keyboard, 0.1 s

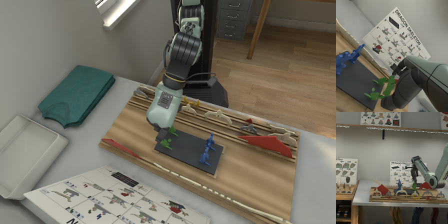R -81 512 266, -20 98 8, -44 -2 -90, 53, tips 20 6 149, 19 104 150, 8 54 75, -13 51 68. Base. Camera 656, -12 84 53, 99 14 0

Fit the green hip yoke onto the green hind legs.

> f2 s1 x16
